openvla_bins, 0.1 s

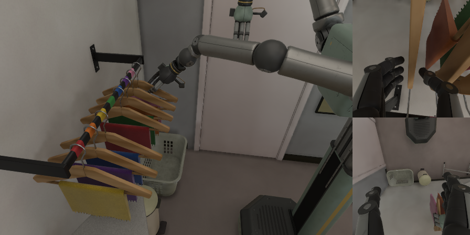R 288 -357 1032, 0 80 60, -16 60 -79, 126, tips 0 -75 145, 23 74 147, 0 74 147, -23 74 147. L -112 -140 1057, -68 46 57, -20 62 -75, 31, tips 0 25 145, 23 -23 147, 0 -24 147, -23 -24 147. Base. Camera 1729, 0 -80 -60

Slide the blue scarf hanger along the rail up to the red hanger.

128 128 128 128 128 128 255 128 128 128 128 128 128 128 128 128 128 128 128 132 122 122 128 128 128 63 128 128 128 128 128 128 128 128 128 128 128 128 128 128 128
